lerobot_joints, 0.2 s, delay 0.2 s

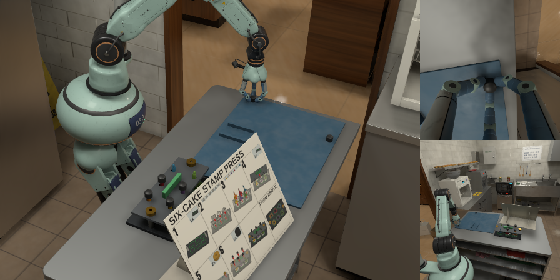R joints -20 35 98 -3 41 -19, 482 180 22, 0 0 -100, 75 67 0, 20, tips 0 -18 146, 16 9 145, -15 9 146. Torso joints 303. Base. Camera 859 -1611 1211, -23 76 -61, 95 30 2
{"j1.pos": -20.1, "j2.pos": 35.2, "j3.pos": 98.4, "j4.pos": -3.2, "j5.pos": 40.7, "j6.pos": -19.4, "grip.pos": 14, "thumb_x.pos": 0.0, "thumb_y.pos": -18.2, "thumb_z.pos": 145.7, "index_x.pos": 15.7, "index_y.pos": 9.0, "index_z.pos": 145.5, "middle_x.pos": -15.4, "middle_y.pos": 8.6, "middle_z.pos": 145.9, "t1.pos": 302.9, "forward.pos": 0.0, "left.pos": 0.0, "turn_left.pos": 0.0}

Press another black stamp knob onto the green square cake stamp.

{"j1.pos": -18.7, "j2.pos": 32.3, "j3.pos": 99.5, "j4.pos": -2.8, "j5.pos": 42.5, "j6.pos": -21.1, "grip.pos": 4, "thumb_x.pos": 0.0, "thumb_y.pos": -14.4, "thumb_z.pos": 144.3, "index_x.pos": 10.9, "index_y.pos": 6.7, "index_z.pos": 143.2, "middle_x.pos": -10.6, "middle_y.pos": 6.1, "middle_z.pos": 143.6, "t1.pos": 303.0, "forward.pos": 0.0, "left.pos": 0.0, "turn_left.pos": 0.0}
